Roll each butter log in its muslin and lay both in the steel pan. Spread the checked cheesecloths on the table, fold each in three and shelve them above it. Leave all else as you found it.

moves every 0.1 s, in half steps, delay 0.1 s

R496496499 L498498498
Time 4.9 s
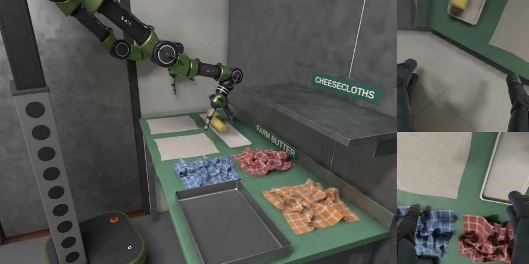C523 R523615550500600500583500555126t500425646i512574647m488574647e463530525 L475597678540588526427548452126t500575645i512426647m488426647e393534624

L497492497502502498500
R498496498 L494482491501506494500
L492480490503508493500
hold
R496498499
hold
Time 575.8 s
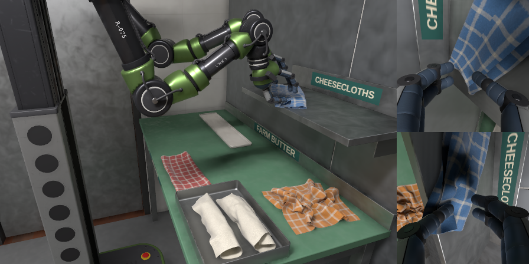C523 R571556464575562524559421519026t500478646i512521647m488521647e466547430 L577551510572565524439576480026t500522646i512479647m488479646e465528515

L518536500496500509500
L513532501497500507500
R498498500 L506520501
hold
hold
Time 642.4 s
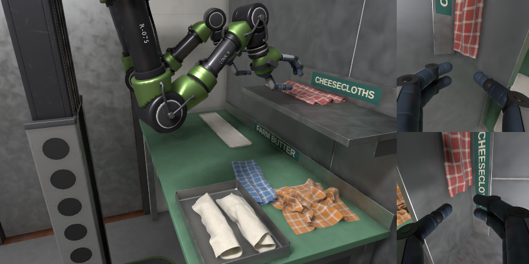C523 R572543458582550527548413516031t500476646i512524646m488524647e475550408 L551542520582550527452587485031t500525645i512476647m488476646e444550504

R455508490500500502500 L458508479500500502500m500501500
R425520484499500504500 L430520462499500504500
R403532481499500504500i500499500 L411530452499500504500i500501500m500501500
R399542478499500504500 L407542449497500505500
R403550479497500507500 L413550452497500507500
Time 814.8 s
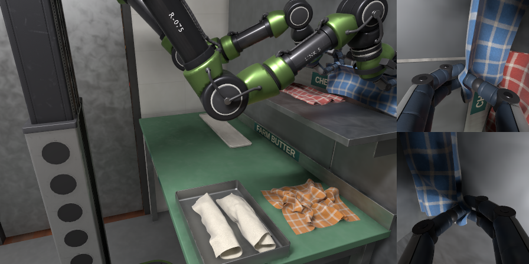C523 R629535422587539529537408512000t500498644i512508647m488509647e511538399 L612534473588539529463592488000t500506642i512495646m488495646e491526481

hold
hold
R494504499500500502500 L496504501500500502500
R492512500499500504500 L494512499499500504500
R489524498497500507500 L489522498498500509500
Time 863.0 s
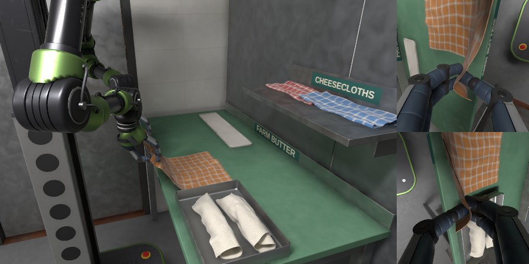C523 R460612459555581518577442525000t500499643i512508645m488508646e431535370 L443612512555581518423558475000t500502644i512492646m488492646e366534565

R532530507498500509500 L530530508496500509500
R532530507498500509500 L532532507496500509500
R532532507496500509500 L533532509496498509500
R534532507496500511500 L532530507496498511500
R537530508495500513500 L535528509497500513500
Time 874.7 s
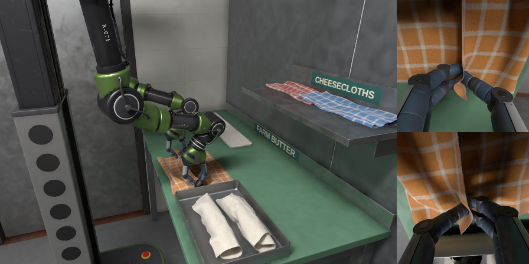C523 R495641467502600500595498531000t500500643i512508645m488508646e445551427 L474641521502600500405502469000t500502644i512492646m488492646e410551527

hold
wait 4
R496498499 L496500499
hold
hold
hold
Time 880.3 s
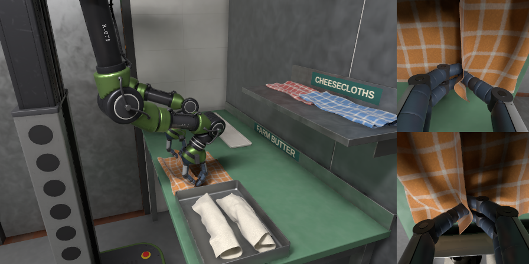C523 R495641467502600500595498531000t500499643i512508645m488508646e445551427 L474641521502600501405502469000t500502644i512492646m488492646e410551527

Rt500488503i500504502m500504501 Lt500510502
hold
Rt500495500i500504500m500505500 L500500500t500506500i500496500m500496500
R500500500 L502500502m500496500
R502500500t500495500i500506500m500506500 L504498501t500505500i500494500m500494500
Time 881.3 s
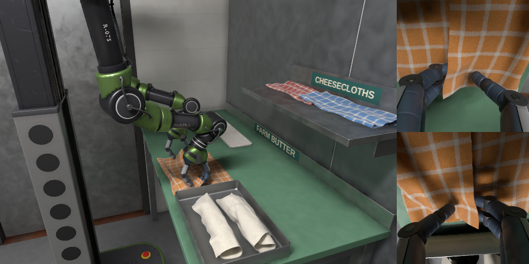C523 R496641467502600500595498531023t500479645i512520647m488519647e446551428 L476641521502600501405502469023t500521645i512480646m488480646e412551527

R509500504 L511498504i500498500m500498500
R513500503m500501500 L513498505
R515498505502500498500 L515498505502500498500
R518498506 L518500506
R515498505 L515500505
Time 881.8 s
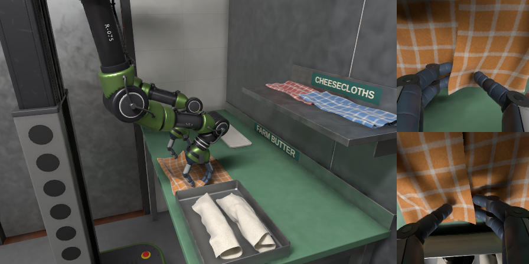C523 R499641468502600500595498531030t500476646i512523647m488523647e448551429 L479641523502600501405502469029t500524646i512477647m488477646e415551527

hold
hold
hold
hold
R494488501501500496500m500501500 L495488497501500496500t500501500i500499500m500499500
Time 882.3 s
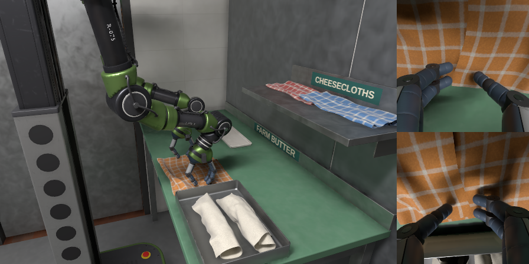C523 R501641468503600501595497531030t500476646i512523647m488523647e450550430 L481641523503600501405503469029t500524646i512477647m488477646e417551527

R490476500502500491500t500499500i500502500m500502500 L493474495502500491500t500502500i500498500m500498500
R480462500505500485500 L486460491505500485500
R471454498506500480500t500498500i500502500m500502500 L478452486506500480500t500502500i500498500m500498500
R462454496507500478500t500498500 L472454484507500478500
R457462493509500475500t500497500i500502500m500502500 L467462481507500476500t500502500i500498500m500498500
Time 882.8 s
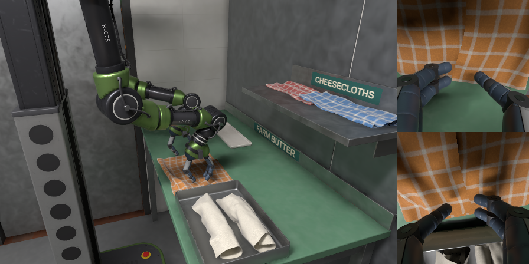C523 R499636469510599503594490531032t500475646i512525647m488525647e443551425 L479636522510599503405511470033t500526646i512475647m488475647e408551527

R453472492509500475500m500502500 L463472480509500475500i500498500m500498500
R449478491508500474500t500497500i500503500m500503500 L458478479508500474500t500503500i500497500m500497500
R442482488510500473500 L450482478510500471500t500502500
R437486485510500473500t500498500i500502500m500502500 L446486477508500472500t500502500i500498500m500498500
R441490484509500477500 L448490479507500476500
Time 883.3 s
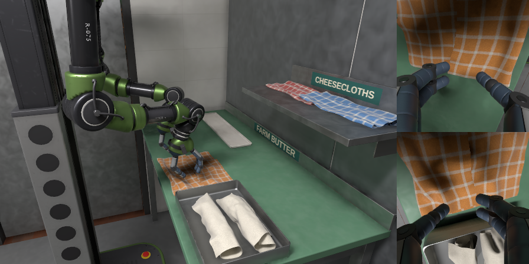C523 R489630467528596509591470530039t500471646i512528647m488528647e427550412 L472629518528595510409530471039t500529646i512472647m488472647e389550529

R452494486506500482500 L457494483504500481500
R472496492504500489500 L474498492
hold
hold
L500500500500500500500
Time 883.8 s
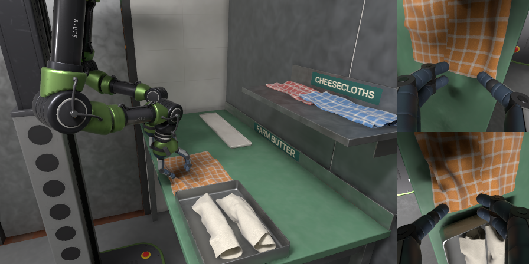C523 R480628465540591513586458528041t500470646i512528647m488529647e420547400 L464628515540591513414542472041t500530646i512471647m488471647e377547535

hold
R498500498
hold
R493500497502500498500t500498500i500502500m500502500 L493500497502500498500t500502500i500498500m500498500
R488500492503500495500 L485502495501500496500
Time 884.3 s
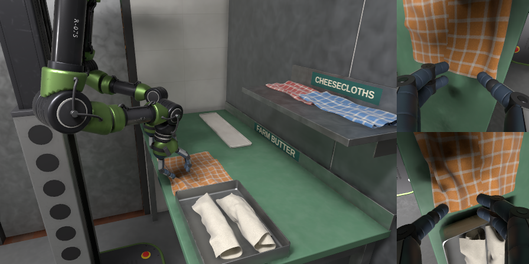C523 R481628465540591513586458528041t500470646i512528647m488529647e419547400 L464628515540591513414542472041t500530646i512471647m488471647e377547535

R478504486504500491500t500495500i500505500m500505500 L470504494502500491500t500505500i500495500m500495500
R469508480503500487500 L457508493503500487500
R462516476505500485500t500494500i500507500m500507500 L451514493505500485500t500507500i500493500m500493500
R462520478504500483500 L451520491506500482500t500505500m500495500
R469524480506500482500t500494500i500507500m500507500 L459524493506500482500t500507500i500493500m500493500
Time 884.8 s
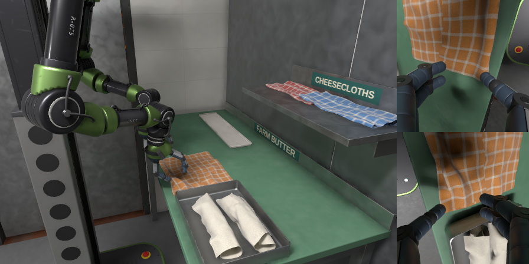C523 R476629462546588515583452527052t500465646i512534647m488534647e417544393 L458629514546588515417548473052t500535646i512466647m488466647e371544540

R478528484506500482500t500495500 L468528495506500482500
R485534489505500487500t500495500i500505500m500505500 L479532497505500485500t500505500i500495500m500495500
R492540494504500489500 L487540499
R495546495503500493500t500496500i500504500m500504500 L494546499501500494500t500503500i500496500m500496500
R497552497503500493500 L496554501501500494500
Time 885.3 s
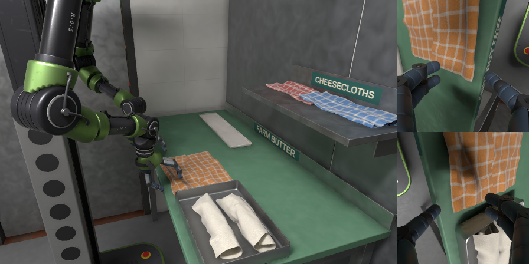C523 R472636459556581518577442525067t500457646i512541647m488541647e420542385 L452636513556581519423559475067t500543646i512459647m488459647e371542550

R499556496 L496556501t500502500
R500558498 L496558501
R500552498 L498552500
R498542500 L500542500
R498528500 L500528500
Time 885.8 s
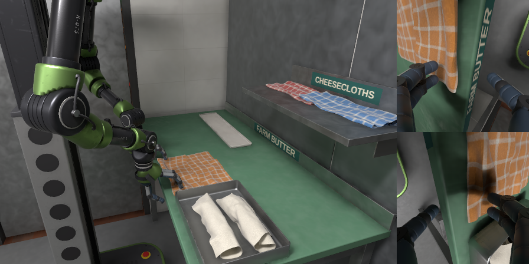C523 R472647459558579518575439524072t500455646i512544647m488544647e423543388 L452647513558579519425561475072t500545646i512456647m488456647e375544549

hold
hold
Ri500499500m500499500
Rm500498500 L500502500500500500500
R502502500500500500500 L500502500m500502500
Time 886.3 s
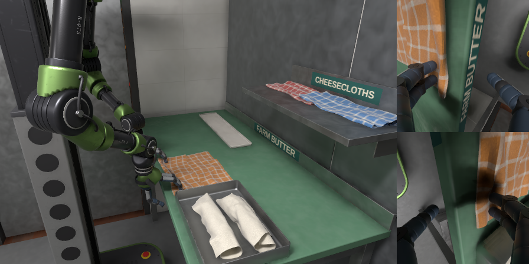C523 R471651459559579519575438524074t500455646i512546647m488546647e424544389 L451651513558579519425562475074t500545646i512454647m488454646e377545548

Ri500497500m500497500 Li500502500
Lm500503500
Rm500497500
Ri500497500 Li500503500
Rt500502500i500496500m500496500 Lt500498500i500504500m500504500
R498502498t500504500i500497500 Lt500496500
R495500497t500502500m500497500 L502500502t500498500i500503500m500503500
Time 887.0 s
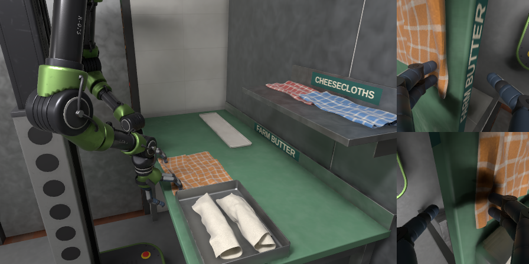C523 R472651459559578519575438524072t500455646i512545647m488545646e424544389 L452651513559578519426562475073t500545646i512455646m488454646e377545548

Rt500503500i500497500m500496500 L503500503t500497499i500504500m500504500
R495498497t500510499i500491500m500491500 L503498503t500490499i500509500m500510500
R495498497t500503500i500495500m500495500 L503498503t500497500i500505500m500506500
R495498495t500502500i500495500m500495500 L503498503t500498500i500505500m500505500
R495498495i500495500m500495500 Li500505500m500505500
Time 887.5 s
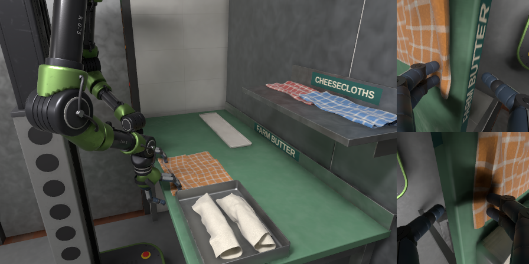C523 R471650458559578519575438524063t500463645i512542647m488543646e424544389 L452650513559578519426562475062t500537645i512458646m488458646e376545548

R495498495t500502500 L498498502t500494499i500503500m500504500
R495498495i500495500m500495500 Lt500498500m500503500
R495498495t500504500i500495500m500495500 L494498501t500497500i500505500m500505500
R495496497i500495500m500495500 L494496501
R495496497t500504500i500495500m500495500 Lt500497500i500505500m500505500
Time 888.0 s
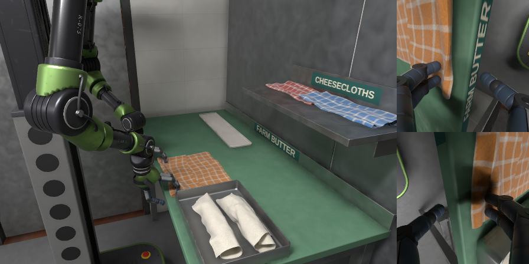C523 R470650458559579519575438524057t500465646i512539647m488540647e424543387 L452650514559579519425562475057t500535645i512461646m488460646e376544548

R495496497i500495500m500495500 L496496501i500505500m500505500
R495498497t500504500i500495500m500495500 L496496499t500496500i500505500m500505500
R495498497i500495500m500495500 L494496499i500505500m500505500
R495498497t500504500i500495500m500495500 L494498499t500496500i500505500m500505500
R495496497i500495500m500495500 L494498501i500505500m500505500
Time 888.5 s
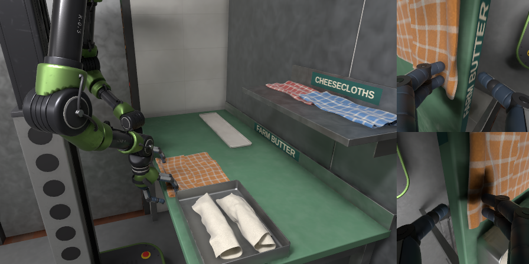C523 R469649457559579519575438524048t500470646i512535647m488535647e425543386 L451649514559579519425562475047t500530645i512466647m488466646e375544549

R495496497t500503500i500494500m500495500 L494498501t500496500i500505500m500505500
R495496497i500494500m500495500 L494498501i500505500m500505500
R495498497t500504500i500494500m500495500 L494498499t500497500i500505500m500505500
R495498497t500503500i500494500m500495500 L494496499i500505500m500505500
R495498497t500504500i500494500m500494500 Lt500497501i500505500m500505500
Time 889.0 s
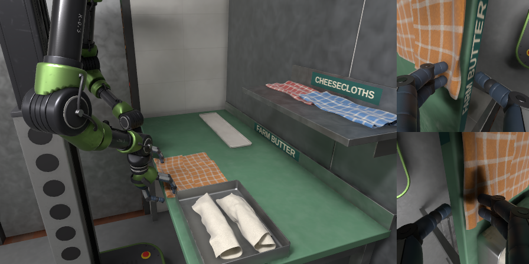C523 R468648457559579519575438524038t500474646i512529647m488530647e425543385 L450648514559579519425562475038t500526645i512470647m488470647e375544550

R495498497i500493499m500494500 L496496501i500505500m500505500
R495498497m500494500 L496498501t500498500i500506500m500505500
R497498497i500497499m500498499 Lm500505500
Rt500506498i500494498m500495498 Lt500496499i500503499m500503499
Rt500502499i500498499m500498499 L498500500t500492498i500506498m500506498
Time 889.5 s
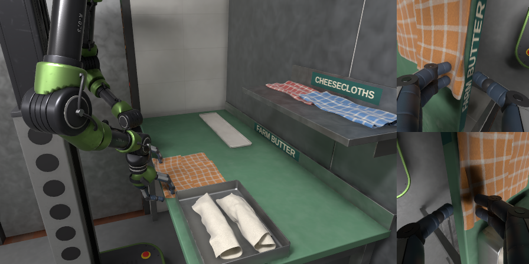C523 R467647456559579519575438524031t500477646i512525647m488526647e426542384 L449647514559579519425562475031t500523645i512475647m488474647e374543551

Rt500505498i500496499m500495499 Lt500499500i500502499m500502499
Rt500507498i500493499m500492499 Lt500497499i500505499m500505499
Rt500509497i500492498m500491498 Lt500505501i500502501m500502501
Rt500496502i500497501m500496501 L498502500t500502501i500503501m500504501
R496502499t500500501i500498500m500498500 L496500499t500499500i500502500m500501500
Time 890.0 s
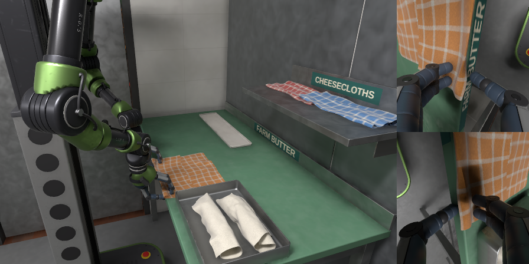C523 R467647456559579519575438524019t500485643i512521646m488522646e426542383 L449647514559579519425562475026t500520645i512477647m488477647e374543551

R496502499i500497500m500497500 L494500499t500499501i500503500m500503500
R496500499t500504499i500496499m500495499 L494500499t500497499i500505499m500505499
Rt500504499i500494499 L496500499t500492497i500509497m500509497
R495498497t500498501i500495500m500495500 L496498499t500498500i500506499m500506499
Rt500498502m500495500 L496498499t500499501i500505500m500505500
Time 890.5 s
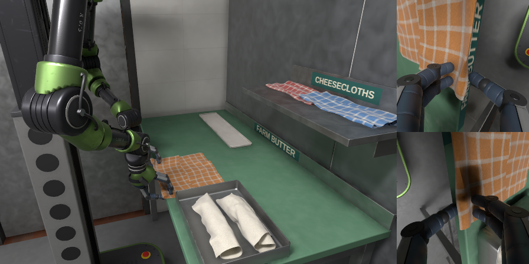C523 R467647456559579519575438524017t500486644i512520646m488521647e426542383 L448647513559579519425562475018t500515644i512480646m488480646e374543552

R495498497i500495500m500495500 L494498499t500501502
R495498497t500501501i500494500m500494500 Lt500498501i500505500m500504500
Rt500502500m500494499 L496500499i500506500m500506500
R495500497t500506498i500495498m500495498 L496498499t500497500i500506500
R495500497t500513495i500489496m500489496 Li500506499m500506500
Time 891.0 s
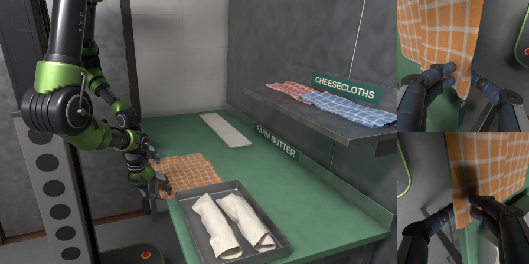C523 R466646456559579519575438524014t500485645i512517647m488517647e427541382 L447646513559579519425562475015t500515646i512482648m488482647e375543553

R495500497t500519490i500484493m500484493 L496498499t500497500i500507499m500507499
R495498497t500517492i500484494m500484494 L496500499t500495498i500507498m500506498
R495500497t500510495i500487495m500487495 L496500499t500487494i500512495m500512495
R495500497 L496500499t500481490i500518492m500517492
Rt500510495 L496500499t500483491i500518492m500517493
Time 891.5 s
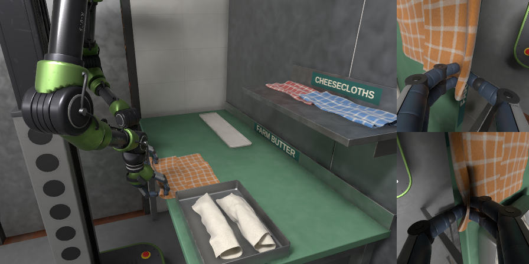C523 R465645455559579519575438524000t500496641i512511645m488511645e428541381 L447645513559579519425562475001t500506643i512488646m488488646e375542555

Ri500487495m500488496 L496502501i500515494
Lt500488494m500514495
Rm500488495
Rt500511495
R500502498m500488495
Rt500511494
Rt500512494i500486494m500487495
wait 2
R500494498 L498496500
R498484498 L498486500
R498470498 L498472498
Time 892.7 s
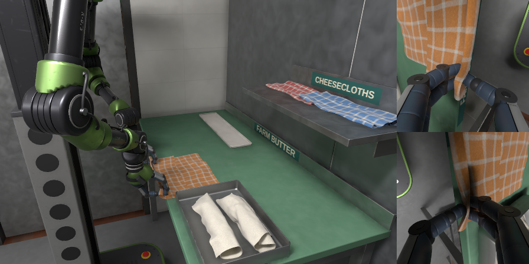C523 R465645455559579519575438524000t500497642i512511645m488510645e428541380 L446645512559579519425562475000t500504642i512491645m488490645e375542555

R498460498 L498462498
R497454497i500486494 L495454497t500488494i500514494
R495452497 L496452499
R495450497498500502500 L496450499500500502500
R496450499m500488494 L496450501m500512495
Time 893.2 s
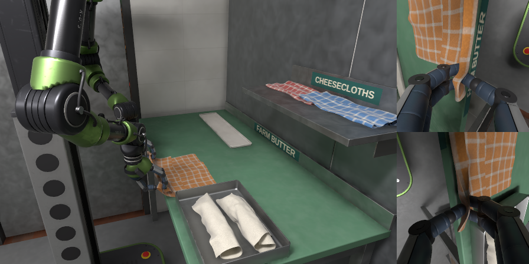C523 R464637455558579519575439524000t500497642i512510645m488509645e428539376 L446637512558579519425561475000t500503642i512492645m488492645e373540558

R498450498 L498450500
R498452498500500502500 L498452500498500502500m500513494
R498452498498500502500 L498452500t500487493
R498452498499500504500 L500450500499500504500
R498450498 L500450500
